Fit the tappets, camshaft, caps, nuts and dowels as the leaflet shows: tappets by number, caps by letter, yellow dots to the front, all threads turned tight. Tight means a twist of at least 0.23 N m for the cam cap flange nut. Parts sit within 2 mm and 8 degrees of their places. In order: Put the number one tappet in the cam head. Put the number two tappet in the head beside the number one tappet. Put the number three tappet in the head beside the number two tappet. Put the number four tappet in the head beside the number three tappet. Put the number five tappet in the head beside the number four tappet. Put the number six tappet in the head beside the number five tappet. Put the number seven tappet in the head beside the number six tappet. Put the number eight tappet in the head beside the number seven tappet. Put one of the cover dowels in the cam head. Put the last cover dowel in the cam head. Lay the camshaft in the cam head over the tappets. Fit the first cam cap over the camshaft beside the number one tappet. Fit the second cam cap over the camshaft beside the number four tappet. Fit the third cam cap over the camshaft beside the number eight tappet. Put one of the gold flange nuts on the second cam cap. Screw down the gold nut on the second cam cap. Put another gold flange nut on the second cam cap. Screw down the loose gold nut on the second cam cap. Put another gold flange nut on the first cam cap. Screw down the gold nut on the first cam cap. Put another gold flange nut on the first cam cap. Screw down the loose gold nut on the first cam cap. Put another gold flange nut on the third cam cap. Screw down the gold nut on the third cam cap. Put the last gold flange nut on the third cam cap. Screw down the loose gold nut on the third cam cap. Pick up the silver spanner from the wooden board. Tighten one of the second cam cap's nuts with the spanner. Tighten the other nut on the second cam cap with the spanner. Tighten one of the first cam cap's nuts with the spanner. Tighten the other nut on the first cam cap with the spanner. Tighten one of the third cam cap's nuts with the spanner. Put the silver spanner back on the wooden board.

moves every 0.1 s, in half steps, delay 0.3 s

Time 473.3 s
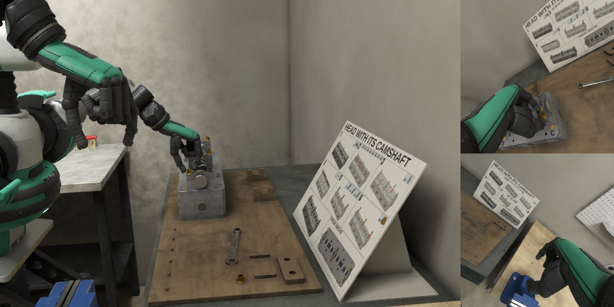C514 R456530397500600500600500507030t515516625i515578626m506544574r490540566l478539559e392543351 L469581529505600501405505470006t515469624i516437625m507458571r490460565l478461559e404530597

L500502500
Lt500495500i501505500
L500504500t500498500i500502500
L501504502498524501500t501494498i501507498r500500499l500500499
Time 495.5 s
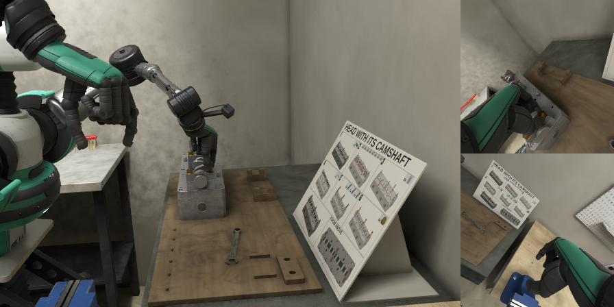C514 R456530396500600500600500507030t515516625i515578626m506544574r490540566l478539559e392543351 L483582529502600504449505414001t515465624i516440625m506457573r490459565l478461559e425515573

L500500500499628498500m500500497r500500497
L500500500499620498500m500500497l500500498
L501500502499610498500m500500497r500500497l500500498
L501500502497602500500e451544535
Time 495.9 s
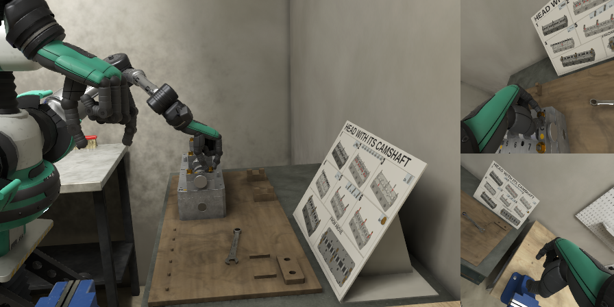C514 R456530397500600500600500507030t515516625i515578626m506544574r490540566l478539559e392543351 L483582529504600501403504475000t516464624i516441625m506456570r490459562l479460556e408523592

L503500500497596500500m500500497r500499497l500499498
L502498499497592500500
L502500499497592500500m500500497r500499498l500499498e512532503
Re502502499 L504500499497598500500e536544495
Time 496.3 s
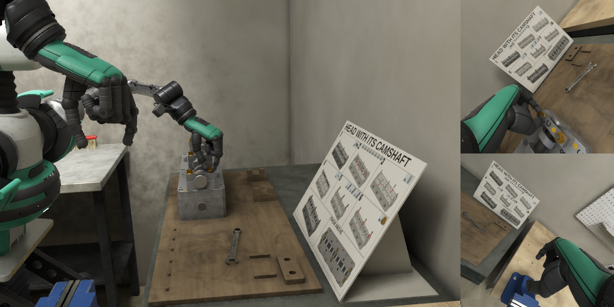C514 R456530397500600500600500507030t515516625i515578626m506544574r490540566l478539559e392543351 L483581529504600498411504546001t515464624i516441625m506456567r490459559l479460553e399532601

L503500498497604500500e555546483
L502500499498612501500m500499498r499499499l500499499
L500500497498620501500
L502500496498626501500
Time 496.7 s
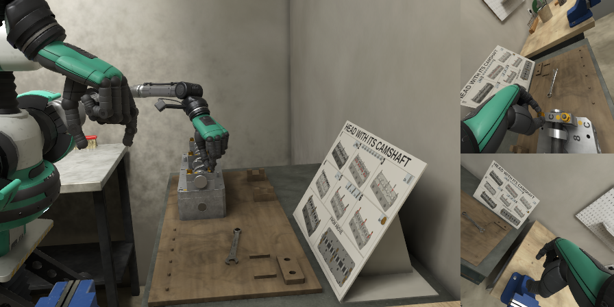C514 R456530397500600500600500507030t515516625i515578626m506544574r490540566l478539559e392543351 L483582530502600496459505591001t516465625i516442625m506456564r490458557l478459551e405540599

L502500496500628500500e605502416
L499500496500594500500
L499498496501546502500
hold
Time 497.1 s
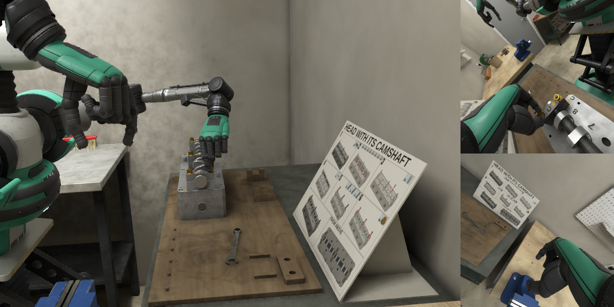C514 R456530397500600500600500507030t515516625i515578626m506544574r490540566l478539559e392543351 L483582530498600494541506591001t517465625i516442625m506455562r490458556l478458551e423542587

hold
hold
hold
Lt498486495r500499500
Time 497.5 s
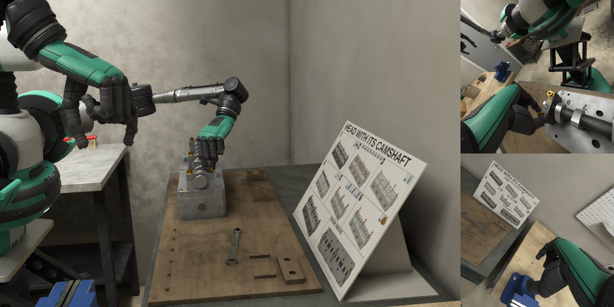C514 R456530397500600500600500507030t515516625i515578626m506544574r490540566l478539559e392543351 L483582530497600495558506581001t517465625i516442625m506455562r489458556l478458551e428542583

hold
L499500498501498502500t498488496i501509497
L499498498503464500500t500494499i501504499
L499496498503416500500t501500500i500499500r500501500e439496558
L497496500502384499500t501501500
